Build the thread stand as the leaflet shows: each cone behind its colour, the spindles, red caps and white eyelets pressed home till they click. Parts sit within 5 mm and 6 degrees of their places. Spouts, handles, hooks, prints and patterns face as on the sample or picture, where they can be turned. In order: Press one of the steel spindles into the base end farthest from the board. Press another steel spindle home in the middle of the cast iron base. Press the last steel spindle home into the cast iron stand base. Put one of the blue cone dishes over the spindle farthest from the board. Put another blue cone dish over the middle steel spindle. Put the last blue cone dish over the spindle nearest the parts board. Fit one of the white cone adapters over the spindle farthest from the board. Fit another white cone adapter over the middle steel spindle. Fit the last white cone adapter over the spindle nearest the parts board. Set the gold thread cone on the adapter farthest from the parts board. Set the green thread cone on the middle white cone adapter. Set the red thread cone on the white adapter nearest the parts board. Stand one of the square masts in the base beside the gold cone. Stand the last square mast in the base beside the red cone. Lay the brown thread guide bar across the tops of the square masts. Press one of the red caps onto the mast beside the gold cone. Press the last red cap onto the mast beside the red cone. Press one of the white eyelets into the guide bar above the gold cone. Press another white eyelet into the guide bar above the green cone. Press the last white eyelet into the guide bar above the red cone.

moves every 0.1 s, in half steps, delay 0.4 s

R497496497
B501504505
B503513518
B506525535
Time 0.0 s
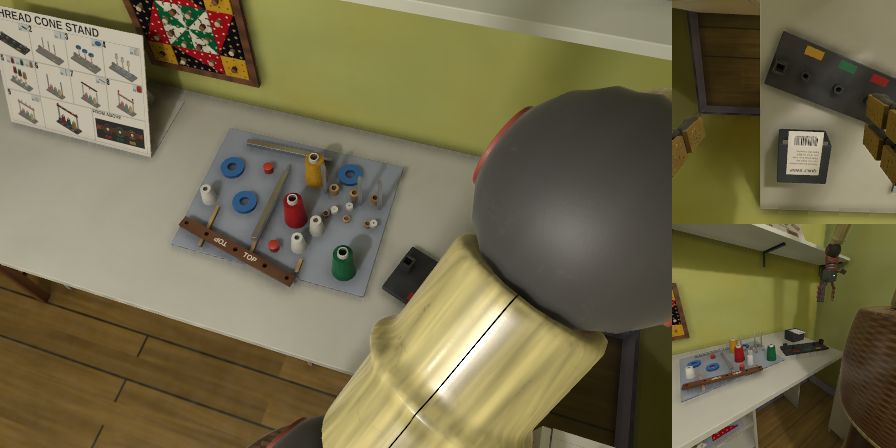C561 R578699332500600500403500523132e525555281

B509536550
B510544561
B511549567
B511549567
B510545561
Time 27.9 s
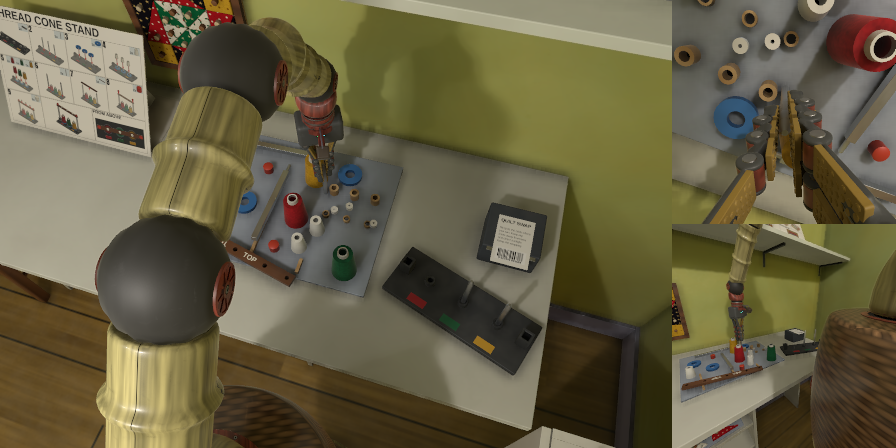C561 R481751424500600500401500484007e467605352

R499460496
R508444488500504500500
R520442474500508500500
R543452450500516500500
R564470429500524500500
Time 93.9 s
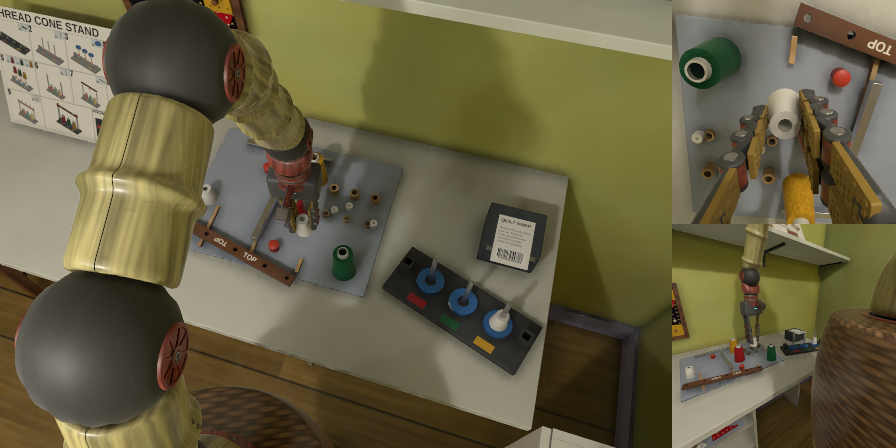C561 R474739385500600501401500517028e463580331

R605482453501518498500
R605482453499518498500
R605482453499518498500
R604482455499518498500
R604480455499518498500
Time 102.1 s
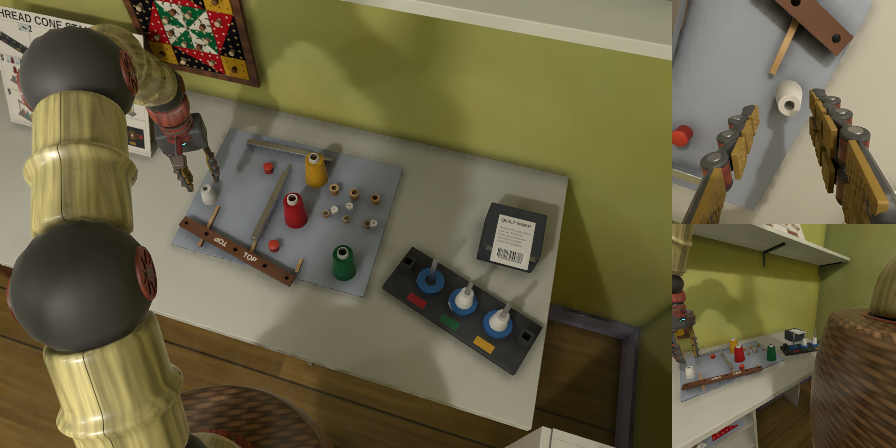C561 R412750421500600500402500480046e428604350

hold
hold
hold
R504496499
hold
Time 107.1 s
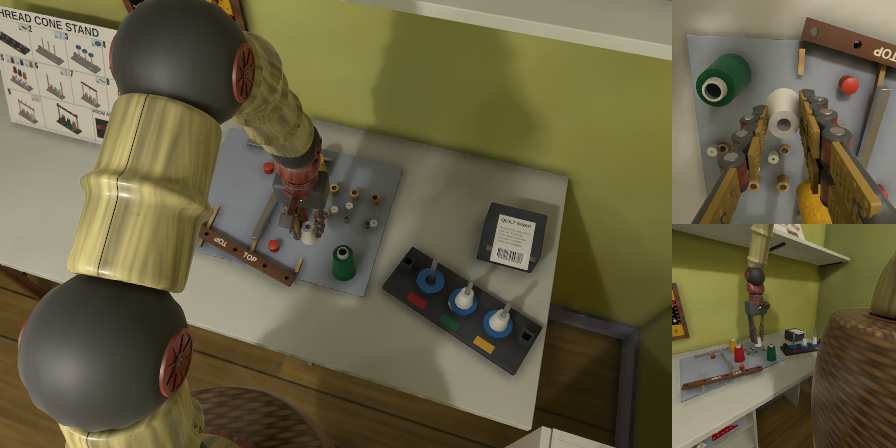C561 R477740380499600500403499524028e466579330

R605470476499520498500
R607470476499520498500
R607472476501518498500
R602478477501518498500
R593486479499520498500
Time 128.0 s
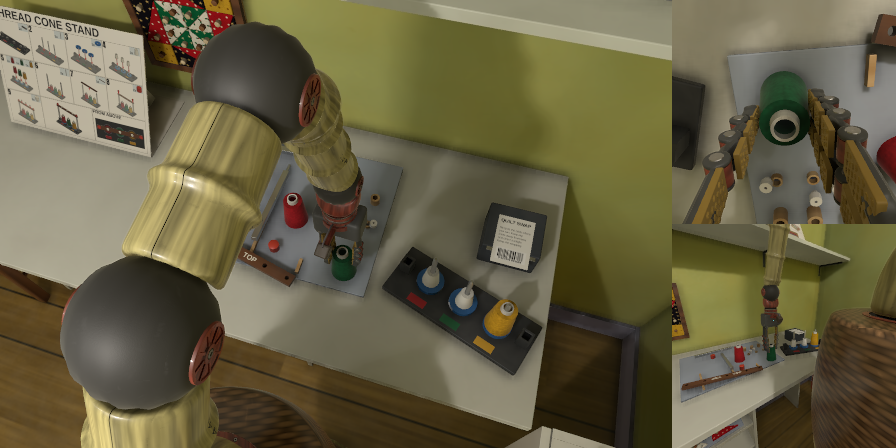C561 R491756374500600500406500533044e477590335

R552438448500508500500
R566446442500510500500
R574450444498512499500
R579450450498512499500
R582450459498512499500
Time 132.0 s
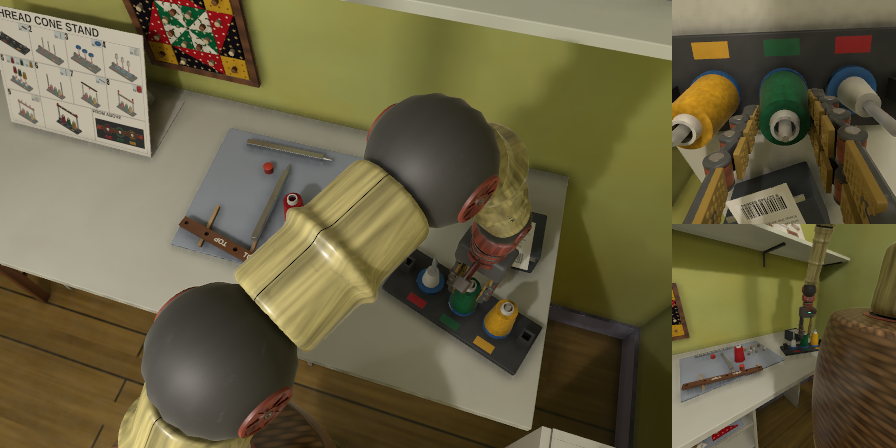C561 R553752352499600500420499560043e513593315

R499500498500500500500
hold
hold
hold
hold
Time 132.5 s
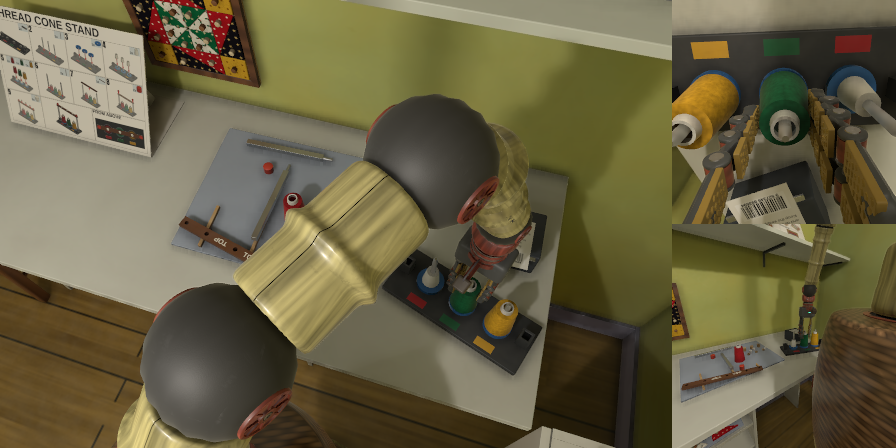C561 R553752352499600501420499560044e513593315

R497492497
R497476497
R498454499
R498428499
R494412500
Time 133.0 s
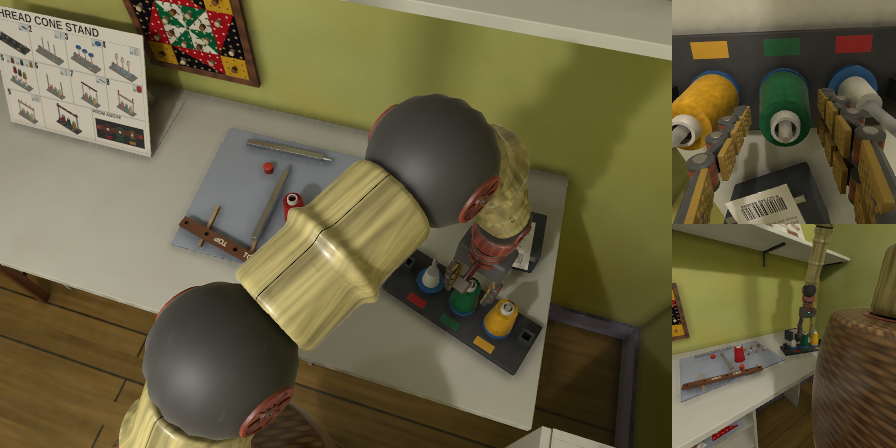C561 R553752352499600501420499560061e513593315

R471414513500496500500
R446428530500492500500
R420462546500488500500
R408492555498484501500
R403510558498484501500
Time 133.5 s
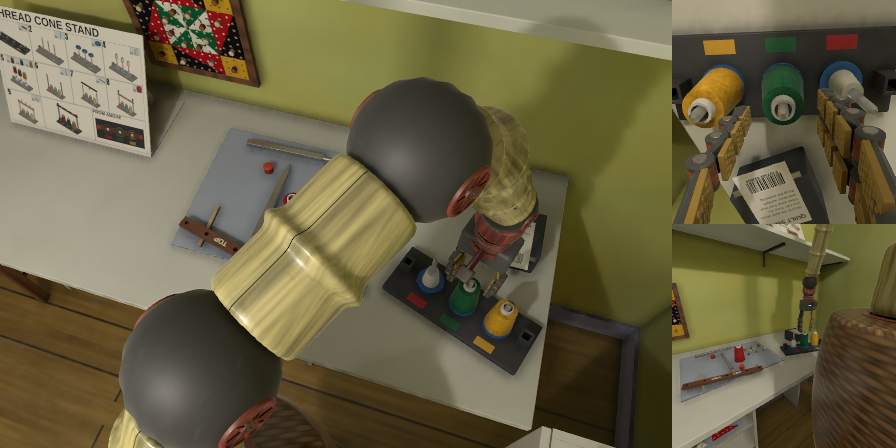C561 R552739353499600501420499560061e509583311

R405510558500484500500
R402508553502484501500
R402506553502484501500
R401506555502484501500
R403506558501482502500
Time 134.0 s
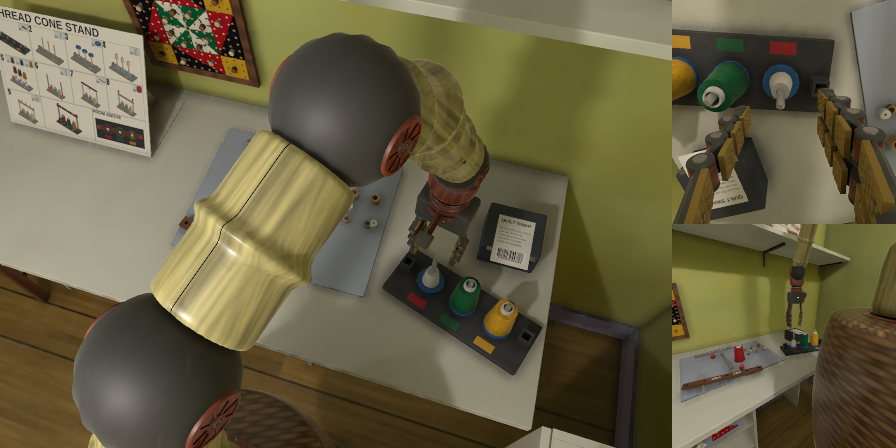C561 R533731365499600500414500551061e495577316

R403508556501484502500
R403508558502484501500
R403506558502484501500
R403506556502484501500
R403506556502484501500
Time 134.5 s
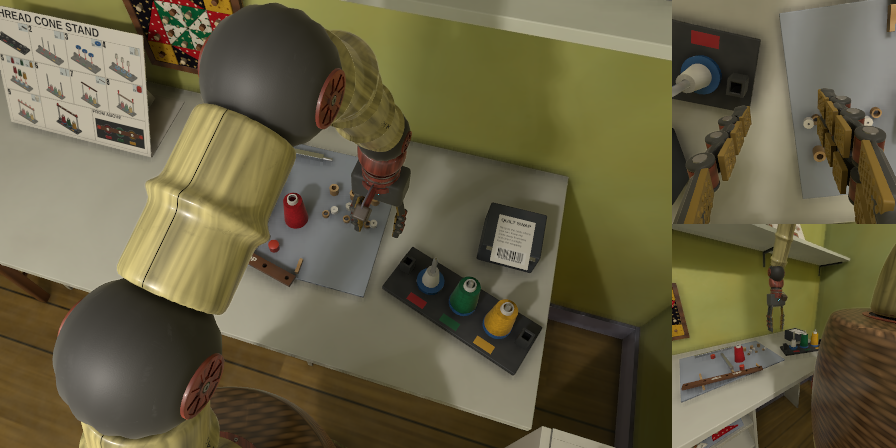C561 R507734380500600500407500537061e481578326

R403508556501484502500
R408514553501484502500
R418524547502484501500
R446530530502486501500
R473532515502490501500
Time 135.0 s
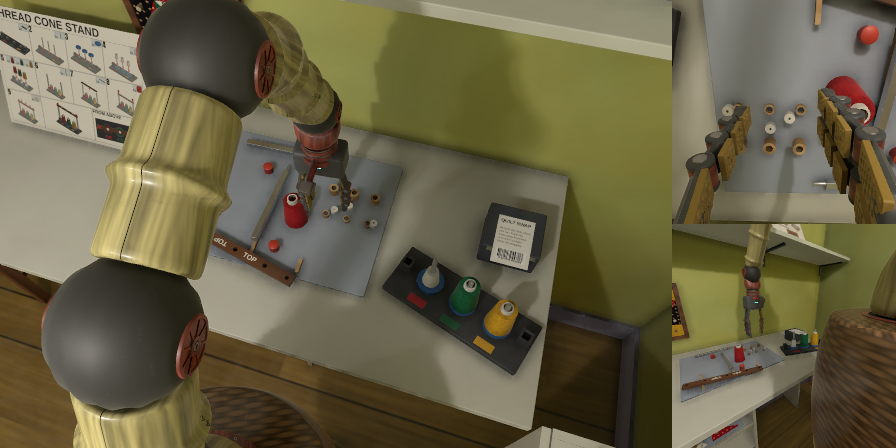C561 R481737396501600500403501523061e467582335

R493520502
hold
hold
R501496498499500502500
hold
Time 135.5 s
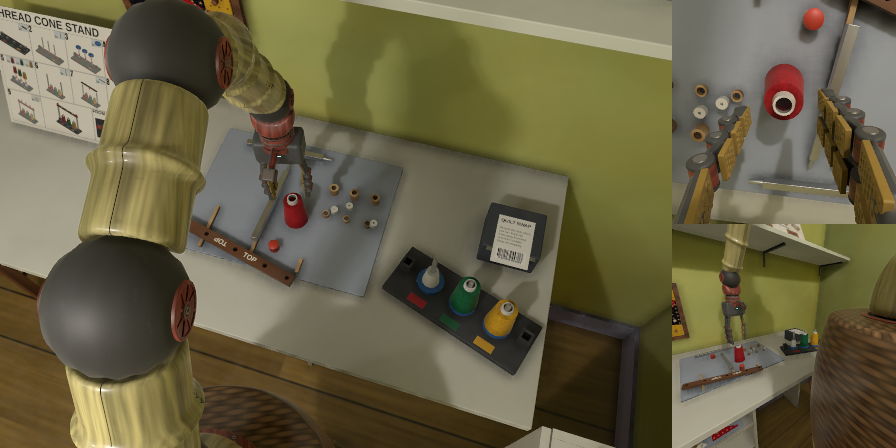C561 R464743407501600500401501511061e457590343

hold
R502514499501500498500
R503530497
R501542496
R502540499
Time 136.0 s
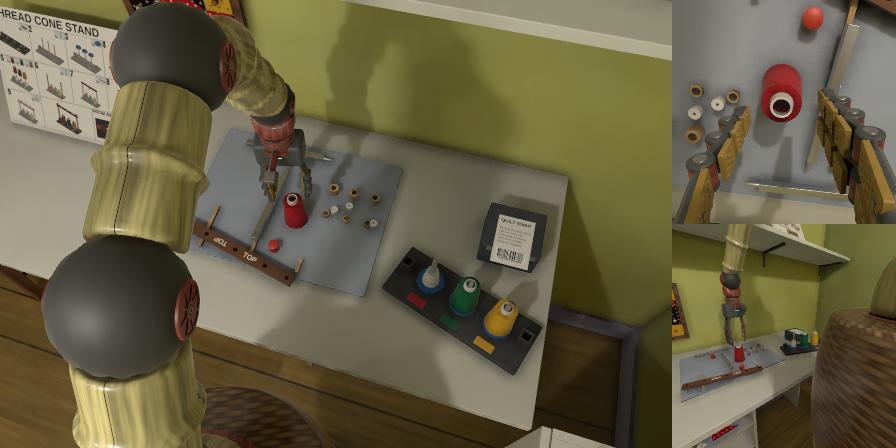C561 R463745407500600500400500510061e457591343

R501534498
R501522498
R499508498
hold
R499496496
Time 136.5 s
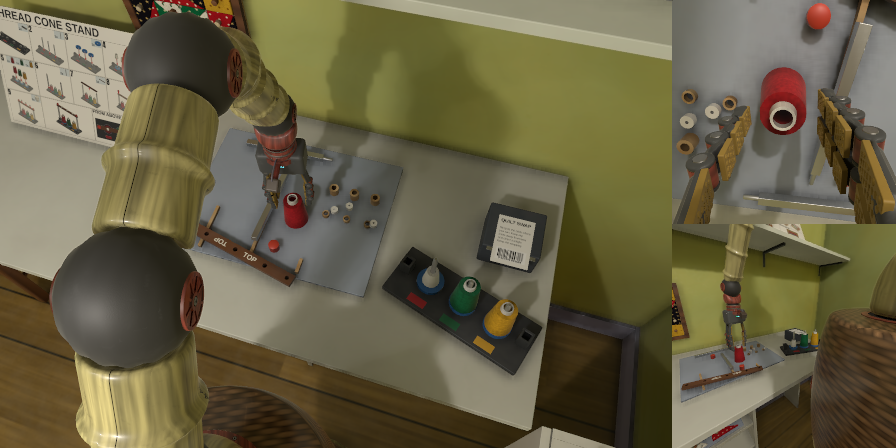C561 R464753407501600500400501510061e458597347

Re498506516
hold
hold
R501496498500500500460
R501496498500500500460
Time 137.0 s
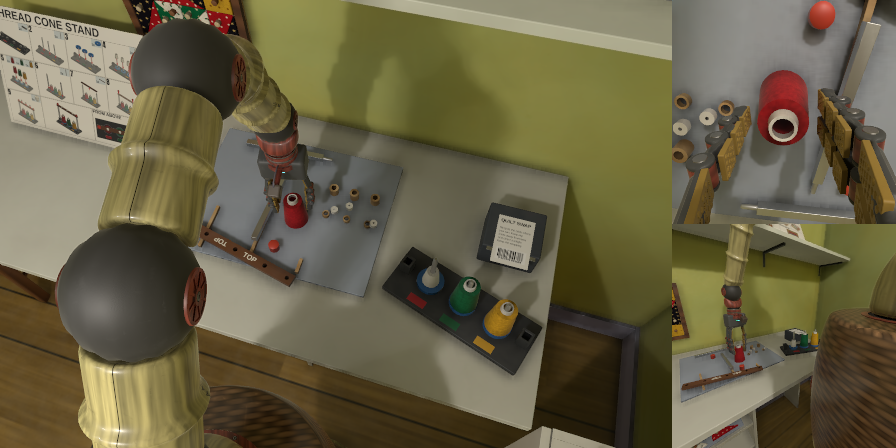C561 R464757407501600500400501510061e458600348

R501496498500500500460
hold
hold
R499496498500500500460
R499496498500500500460
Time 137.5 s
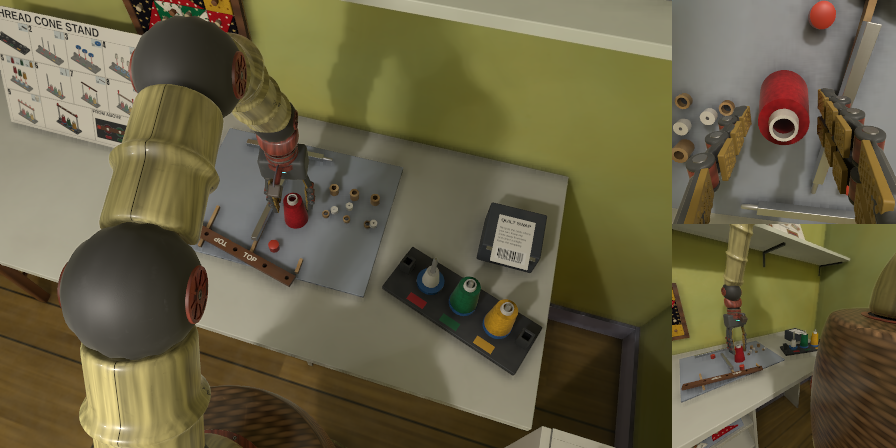C561 R464757407501600500400501510061e458600348

R499496498500500500490
R501496498500500500490
R501496498500500500490
R501494498
R501478496
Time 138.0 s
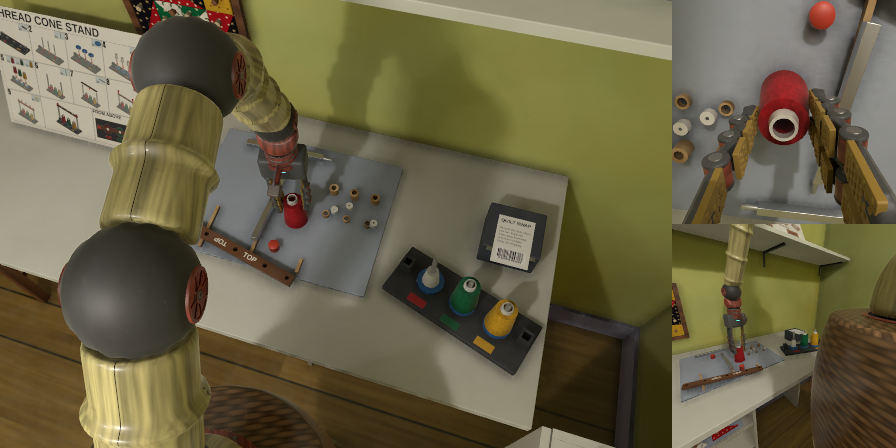C561 R464757407501600500400501510044e458600348

R506460493
R526446482500504500500
R549442468500510500500
R571446456500516500500
R583452451500518500500
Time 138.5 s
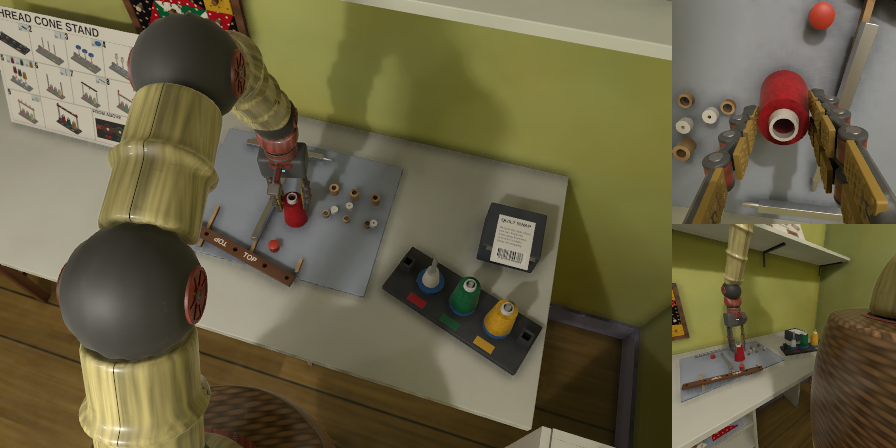C561 R464754407501600500400501510044e458598348

R588458448498518499500
R587458450498518499500
R585460449498518499500
R586458447500518500500
R586458447501518498500
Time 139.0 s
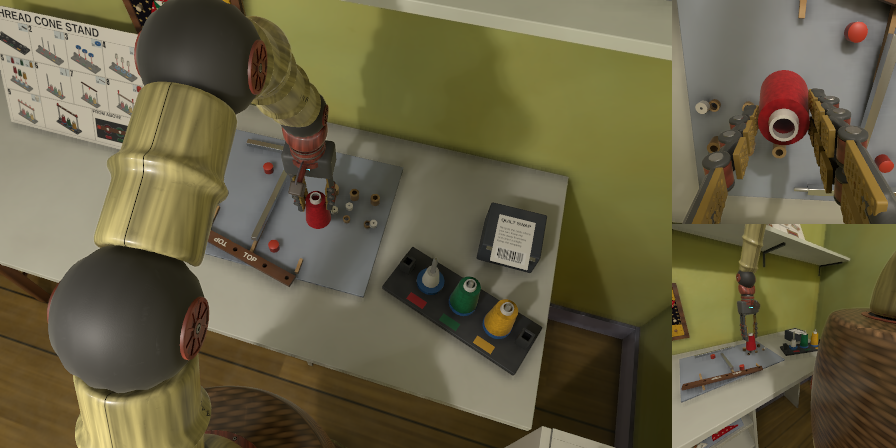C561 R480741397500600501402500521044e466586339

R586456447499518498500
R585456449498518499500
R585458449498518499500
R586458447499518498500
R583458449499518498500
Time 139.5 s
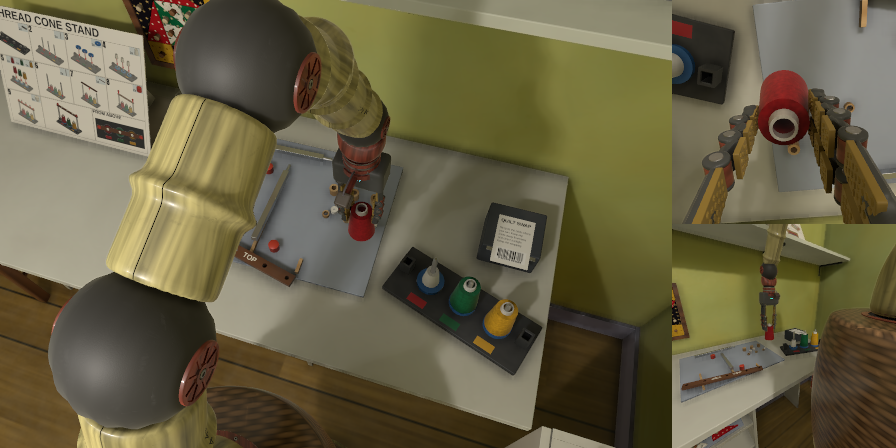C561 R501732385500600501406499535044e478577327

R581466450500518500500
R573478454500518500500
R551500467498514499500
R526518482499510498500
R508516494499506498500
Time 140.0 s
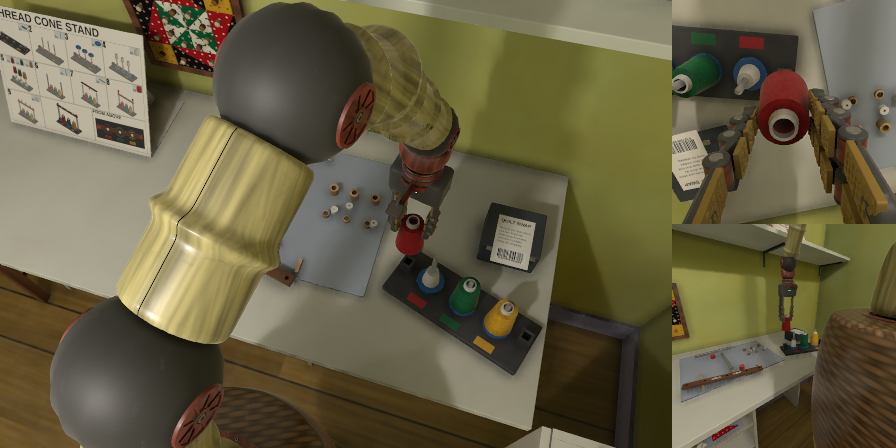C561 R526720370500600500415500552044e488570315

hold
hold
R497496495
hold
hold
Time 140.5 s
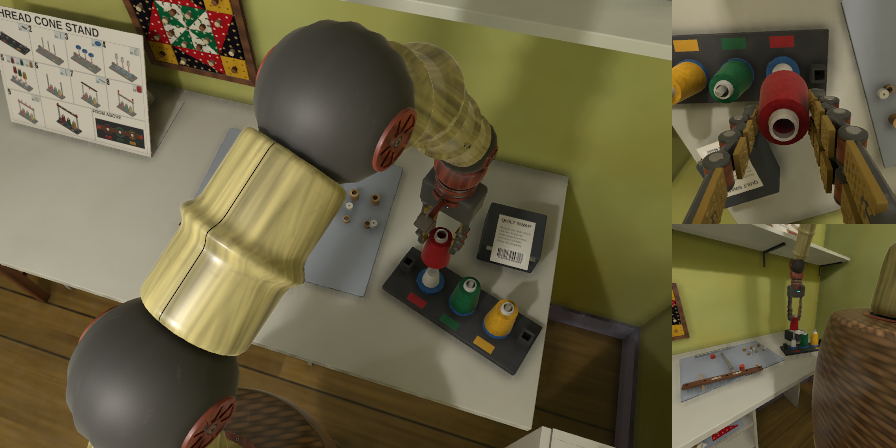C561 R537722365500600500420500560044e494572312

hold
hold
hold
hold
R501508496
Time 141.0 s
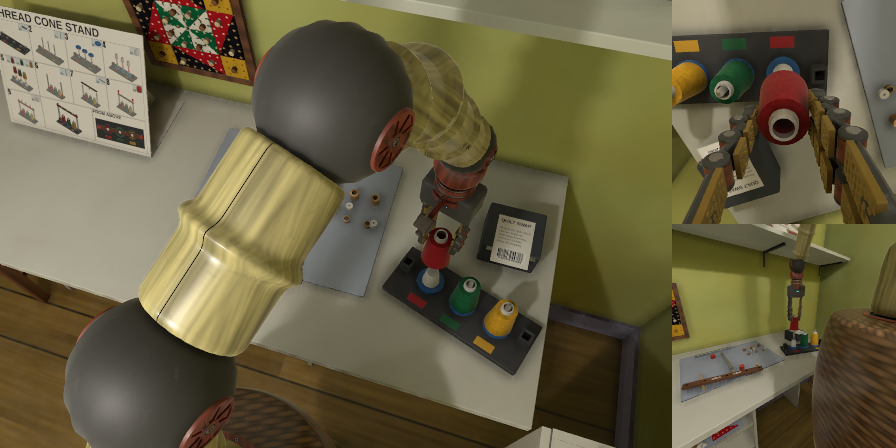C561 R536722365500600500420500560044e494572312

R503520497
R501522496502500499500
R501516498
R497524497
R497540497
R497564497
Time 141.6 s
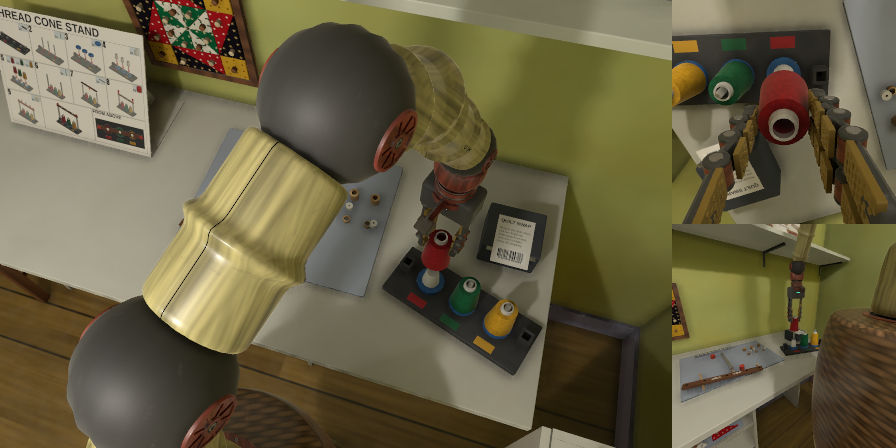C561 R537725364500600499420500560044e496573313

R500578500500500500500
R499572498
R499554498
R497536497
R497526497
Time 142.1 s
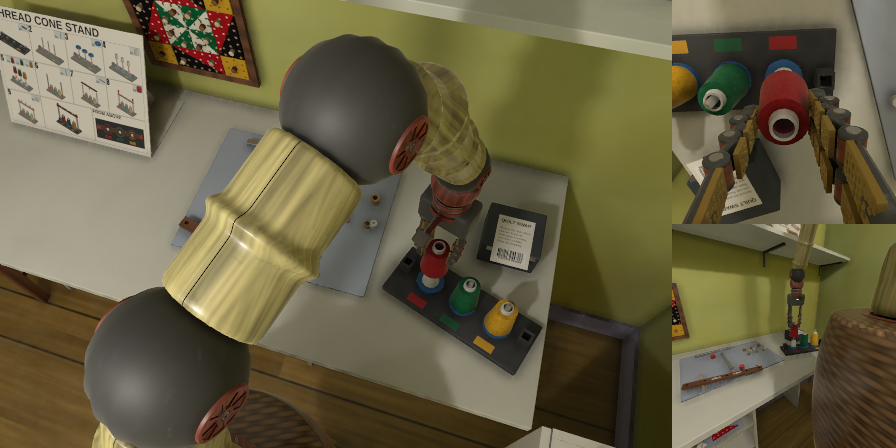C561 R537735364500600500420500560044e499580317

R499518498
R499510498
R499504498
hold
hold
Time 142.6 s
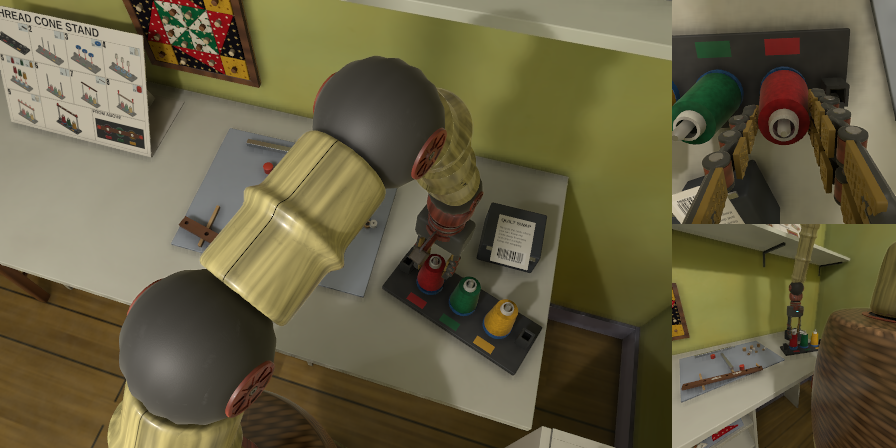C561 R537750364500600500420500560044e503590323

hold
R499498498500500500513
hold
hold
hold
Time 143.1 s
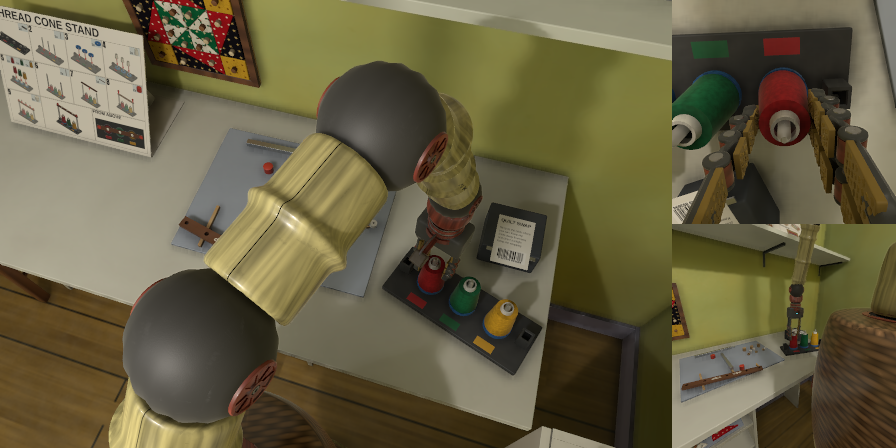C561 R537752365500600501420500560044e504592323

hold
hold
R497486497
R499468498
R499444498
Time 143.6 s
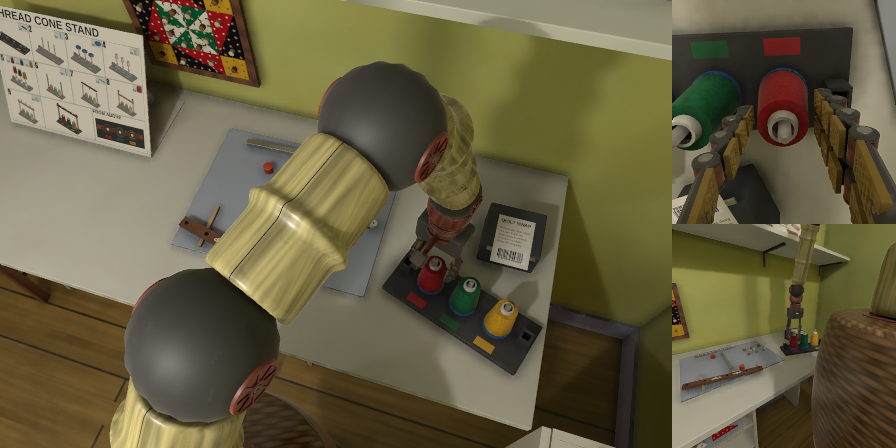C561 R537752365500600500420500560057e504592323

R499422498
R490424512500492500500
R478446540500478500500
R467476559499468502500
R462496568499464504500
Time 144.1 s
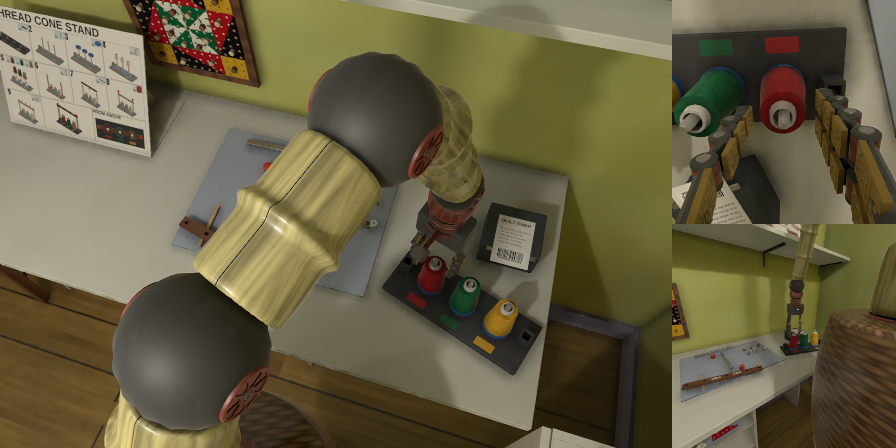C561 R537747365500600501420500560057e502587321

R464506569501464504500
R464506567503464503500
R464506562503464503500
R461506564504464501500
R461506564504464501500
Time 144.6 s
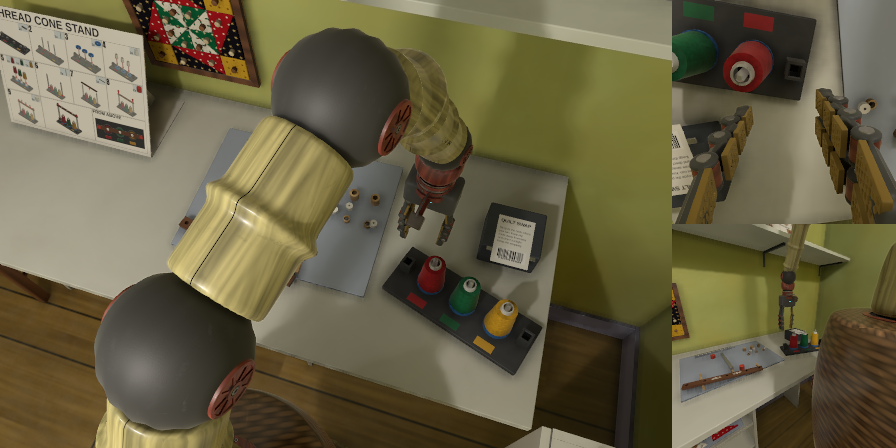C561 R531736376499600500410499543057e496583323

R461508566503464503500
R459508563503464503500
R458508561505464504500
R456508560506464502500
R455508558504464501500
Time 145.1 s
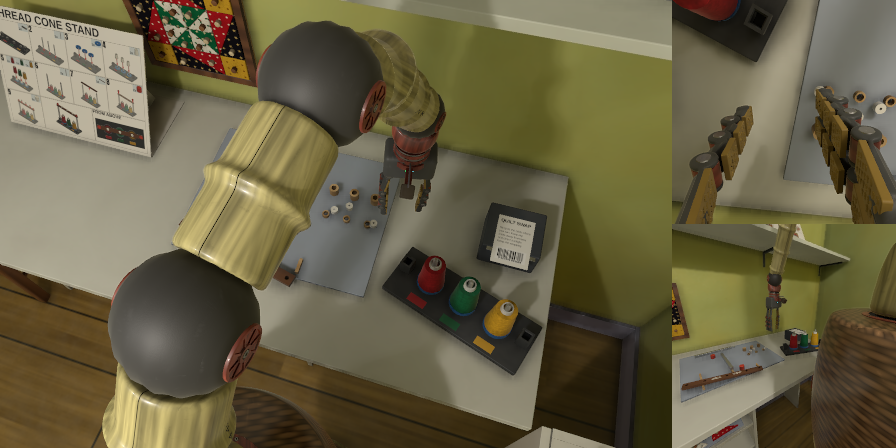C561 R521739396496600501400496507057e491589333

R453508555504464501500
R451508555505464504500
R451510555505464504500
R449510554506464502500
R448508552506464502500
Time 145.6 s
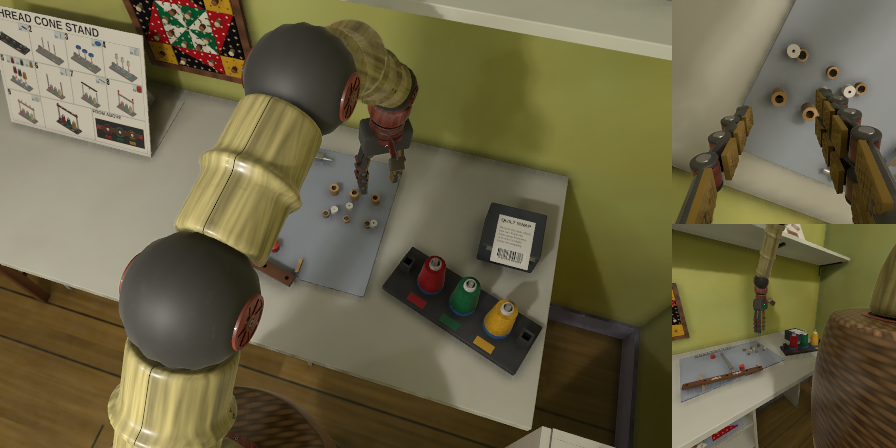C561 R510742413494600502404494473057e486597342

R447508549506464502500
R445510549506464502500
R443510548506466502500
R441510548506464502500
R439510545506464502500
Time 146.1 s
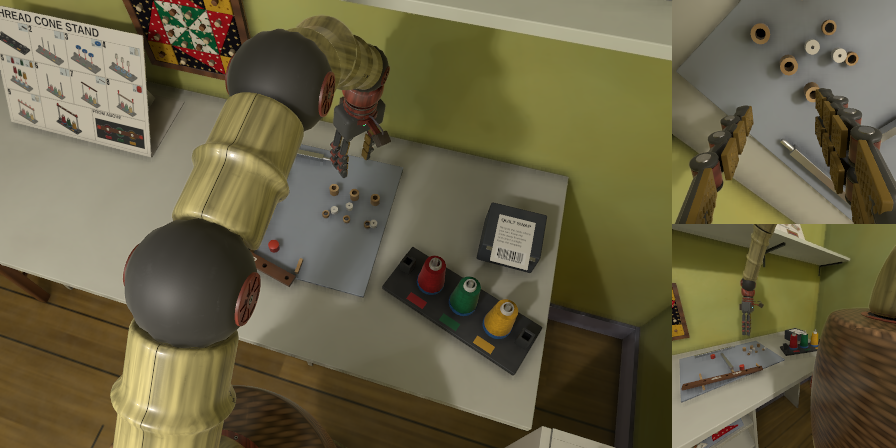C561 R496746428491600502419494442057e479606350

R440512543508464502500
R441514539508464502500
R446518535506466502500
R456524529506468502500
R470530517506472502500
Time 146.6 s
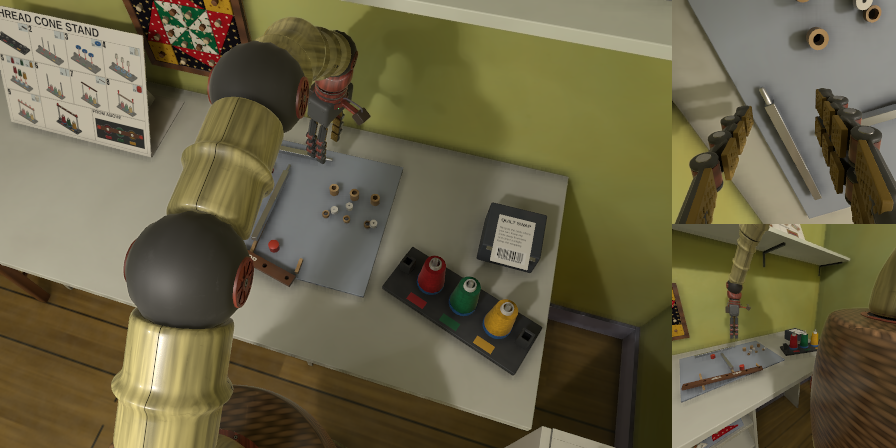C561 R481750442488599503442496418057e472616356

R485526508506480502500
R493514502504488501500
R499504498
hold
hold
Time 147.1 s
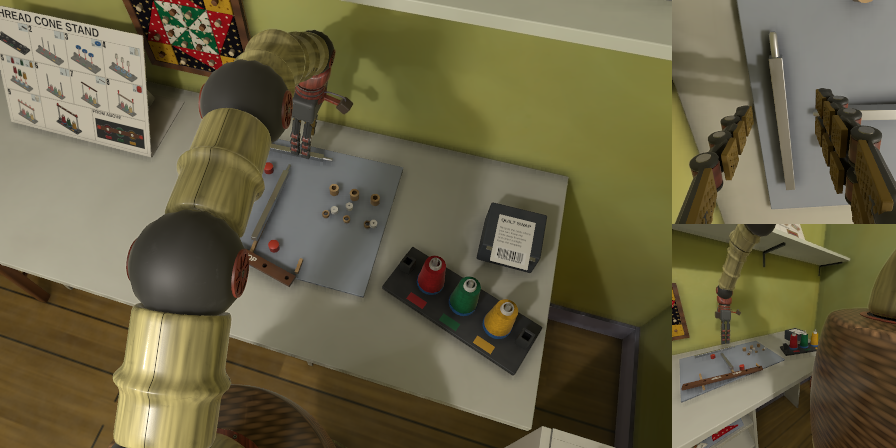C561 R470757450486599503469499405057e466627361

hold
hold
R498510499
R498526499
R498540499
R499540502
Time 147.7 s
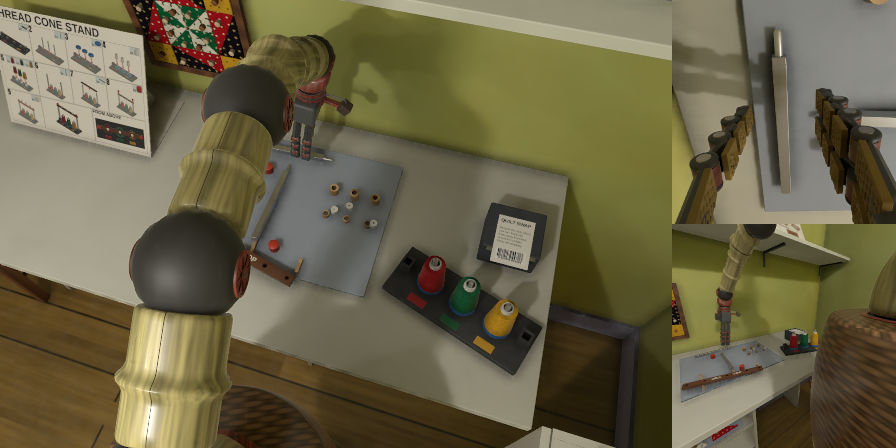C561 R470759450485599504472500404057e466629361

R499532498
R499518498
R499504498
hold
R499496496
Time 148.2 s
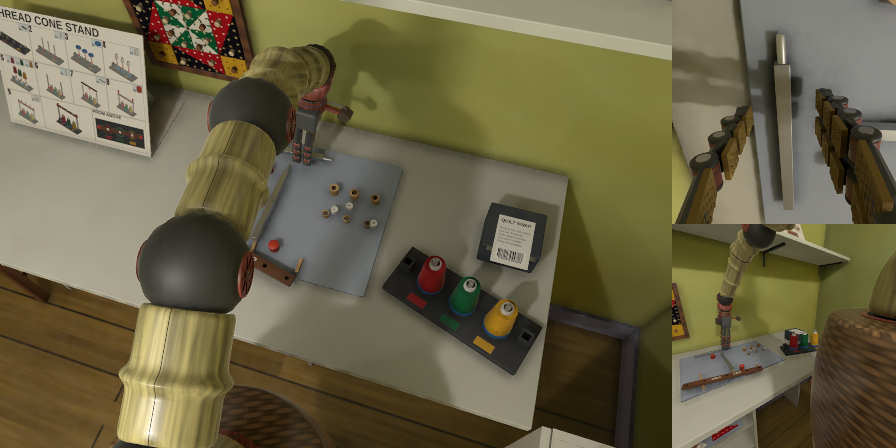C561 R470767451485599504472499404057e466637363

hold
R499496498500500500460
R499496498500500500460
R499496498500500500460
hold
